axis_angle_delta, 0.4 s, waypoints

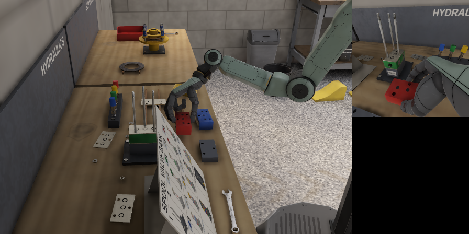R 637 110 79, -15 55 -82, 97 26 0, 49, tips 17 21 149, 31 89 150, 8 90 150, -14 50 71. Base. Camera 392 1202 733, 21 -84 -50, -97 -24 1

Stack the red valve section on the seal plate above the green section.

position: 0.0 0.0 0.5; rotation: 0.88 0.30 0.37 0.3; gripper: 3.5; thumb: 0.7 4.1 -1.2; index: -0.2 -2.1 -0.5; middle: -0.1 -2.0 -0.6; ring: 0.0 0.1 -0.3
base: 0.0 0.0 0.0
